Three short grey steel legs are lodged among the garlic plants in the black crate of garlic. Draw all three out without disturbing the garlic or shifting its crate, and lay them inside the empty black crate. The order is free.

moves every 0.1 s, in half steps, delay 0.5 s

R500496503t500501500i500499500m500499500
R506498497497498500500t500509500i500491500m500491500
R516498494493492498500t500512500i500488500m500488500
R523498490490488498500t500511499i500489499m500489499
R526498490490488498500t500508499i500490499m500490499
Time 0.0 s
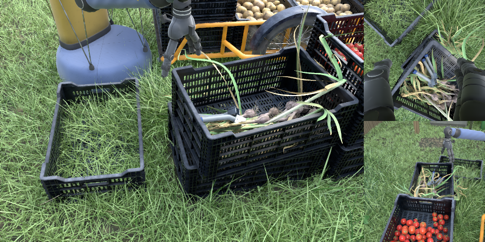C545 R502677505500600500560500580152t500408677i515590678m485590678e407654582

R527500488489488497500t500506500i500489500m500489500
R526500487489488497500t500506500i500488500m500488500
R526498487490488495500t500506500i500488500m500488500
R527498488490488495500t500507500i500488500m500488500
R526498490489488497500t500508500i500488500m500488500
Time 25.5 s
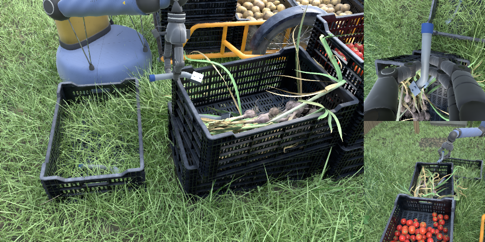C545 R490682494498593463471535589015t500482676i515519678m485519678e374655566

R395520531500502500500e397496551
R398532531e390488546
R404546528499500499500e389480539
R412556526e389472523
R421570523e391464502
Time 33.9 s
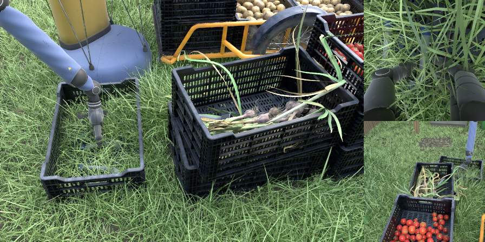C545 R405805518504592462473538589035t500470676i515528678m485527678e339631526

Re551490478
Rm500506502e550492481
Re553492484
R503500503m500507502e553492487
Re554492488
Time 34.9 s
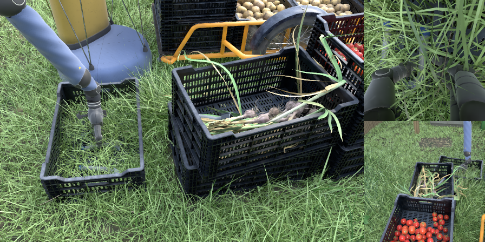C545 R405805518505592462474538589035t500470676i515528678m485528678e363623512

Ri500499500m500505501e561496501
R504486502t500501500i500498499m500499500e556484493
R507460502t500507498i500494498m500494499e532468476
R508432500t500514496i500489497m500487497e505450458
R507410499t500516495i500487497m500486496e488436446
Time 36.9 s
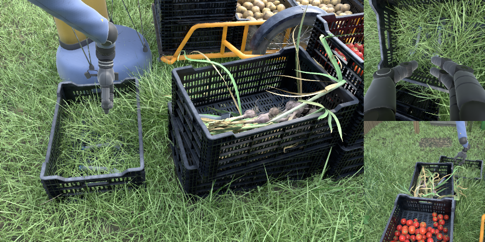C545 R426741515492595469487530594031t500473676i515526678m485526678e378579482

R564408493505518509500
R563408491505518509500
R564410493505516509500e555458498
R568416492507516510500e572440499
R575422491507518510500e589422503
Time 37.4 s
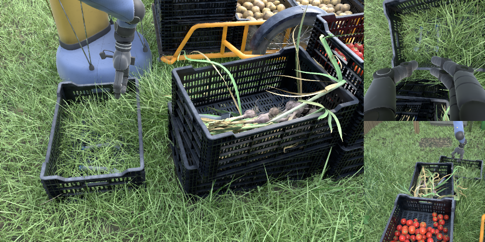C545 R442716513481595476501525597031t500473676i515526678m485526678e389569480

R584430491505518509500e606412512
R591440490505518509500e615406522
R597454487505518509500e619414535
R601466486507516507500e614438545
R604478483507516507500e616460556
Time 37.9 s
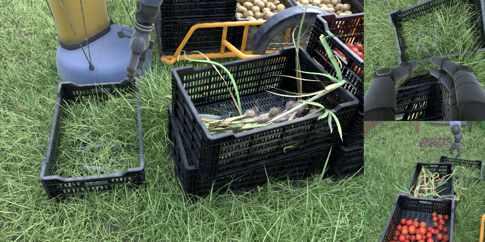C545 R459693510471595485514520597031t500473676i515526678m485526678e406553479

R604488483505516506500e606486560
R604498486504514504500e595520562
R598510486504514507500
R588530487501514504500
R570558490499508499500
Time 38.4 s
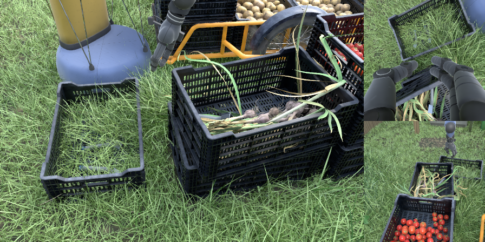C545 R484681506462593496529516594031t500473676i515526678m485526678e438533489

R546582494497504494500
R521598500495500491500
R504604502495498491500
R497606500495498491500
R496604501493498490500
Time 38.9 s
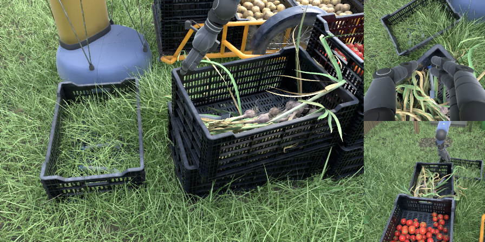C545 R511686502457590506541514590031t500473676i515526678m485526678e461544508

R494600503493498490500
R494588500495498491500
R496572501496498493500e493570534
R496548501e490556528
R493522501
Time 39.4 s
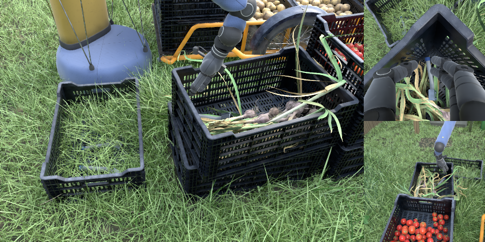C545 R516716502463593503543514589031t500473676i515526678m485526678e465566518

hold
hold
R499496501499500499500
hold
hold
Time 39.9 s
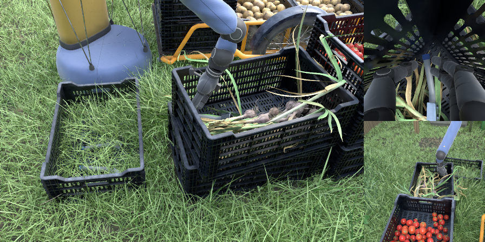C545 R516732502467595501543514589031t500473676i515526678m485526678e463580525

R494518503
R491536505
R491538508500498500500
R496528504
R496522501
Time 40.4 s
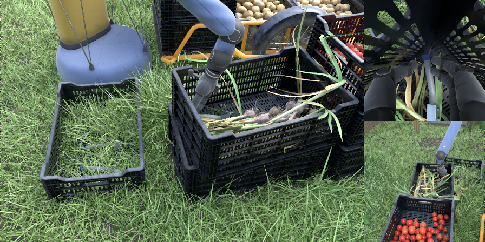C545 R516732502468595500542514589031t500473676i515526678m485526678e463579524

R496516501
R499506501499500499500
R500498500
hold
hold
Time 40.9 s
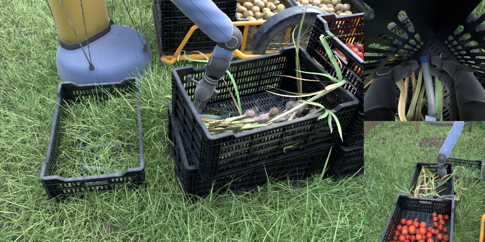C545 R515741502468595501542513590031t500473676i515526678m485527678e464588532

Rm500499500
hold
Rt500504500i500495500m500499500
Rm500500499
Rt500504500i500494500m500500499
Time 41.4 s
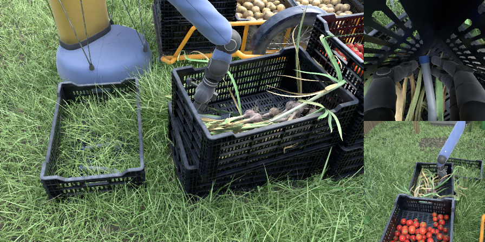C545 R515743502468595500542514590031t500473676i515526678m485527678e464589533

Rt500504500i500494500m500500501
Rt500504501i500499500m500501501
Rt500504500i500500499
Rt500504499i500494498m500496499
Rt500512494i500485495m500488496
Rt500520490i500478492m500482494
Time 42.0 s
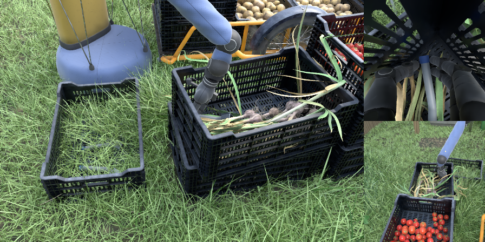C545 R515743502469595500542514590025t500477676i515521679m485527677e464589533

Rt500522489i500478491m500482494
Rt500520491i500479492m500485495
Rt500517493i500480493m500487496
Rt500514494i500482494m500490497
Rt500516494m500489497
Rt500515494
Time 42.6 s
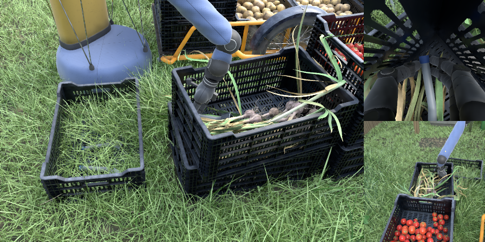C545 R515743502469595500542513590018t500481675i515520678m485523677e464589533

hold
Rt500516493e503526524
Rt500519492i500480493m500487496e499534531
R494498503t500516493i500482493m500489496
Rt500519492i500480493m500487496e503526530
Rt500521490i500478491m500485495
Rt500522490i500477491m500484495e504526531
hold
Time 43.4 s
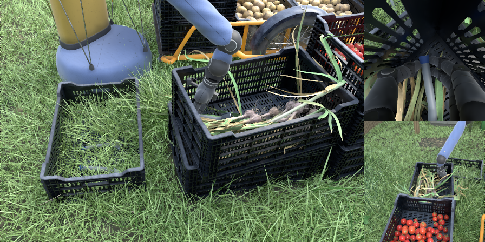C545 R515743502469595501542513590018t500481676i515520678m485523677e464592535

Re507520529
hold
R494496503
Re506514522
R494496503
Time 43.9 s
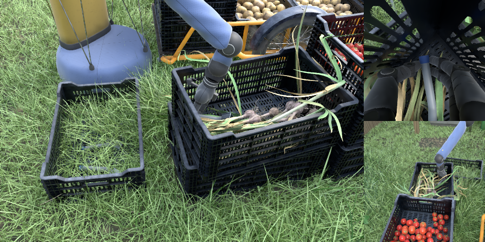C545 R515743502469595501542513590018t500481676i515520678m485523677e463596538

hold
Re501508510
Re498510507
Re494510503
Re493510501
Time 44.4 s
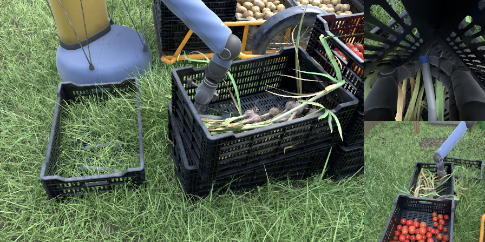C545 R515743502468595501542513590018t500481676i515520678m485523677e462599540

Re493510501
Re492512500
Re489512499
Re489514499
Re489514502
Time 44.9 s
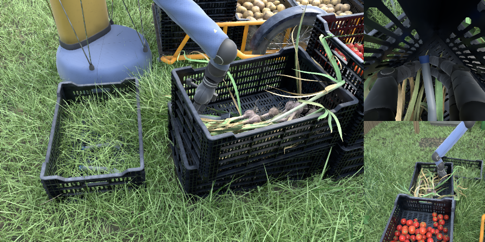C545 R515743502468595501542513590018t500481676i515520678m485522677e459601538

R497496503e489516502
Re486518502
Re484520504
Re484520506
Re485522508
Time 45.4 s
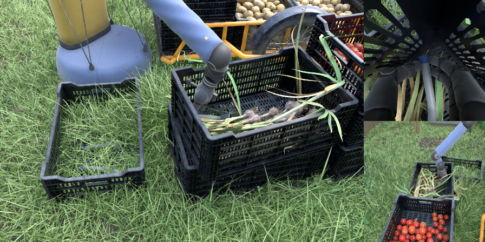C545 R515743502468595500542513590018t500481676i515520678m485522678e454605536

Re484524509
Re483526511
Re481526512
Re481528515
Re482528516
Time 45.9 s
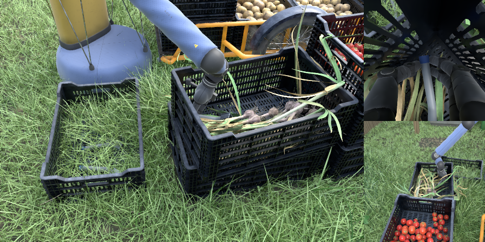C545 R515743502468595501542513590018t500481676i515520678m485522678e448610536

R497494503500500503500e491520514
R493492504500500506500e504506510
R493492504500500506500e514492506
R493492501500500506500t500519492i500479492m500488496e520484501
R493494501501502507500t500515494i500482493m500492497e524482500
